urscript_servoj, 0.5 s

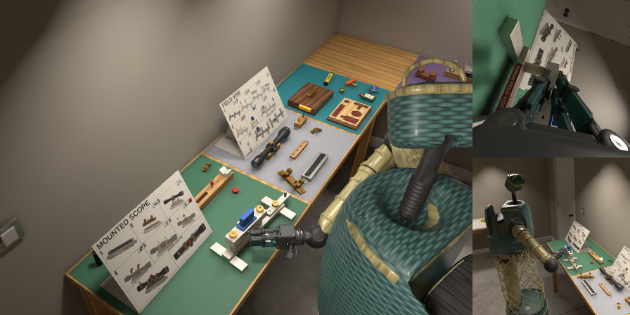R joints 62 47 60 125 104 -47 36, 512 30 101, 58 81 2, -1 -2 100, 12. Torso joints 831. Base. Camera -196 679 1347, 59 -46 -66, -61 -79 1
servoj([1.0824, 0.8242, 1.0445, 2.1900, 1.8066, -0.8224, 0.6293])
rq_move(227)
set_torso([0.831])
set_base([0.000, 0.000, 0.0000])

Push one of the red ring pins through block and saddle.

servoj([1.0887, 0.8204, 1.0474, 2.1806, 1.8070, -0.8156, 0.6401])
rq_move(254)
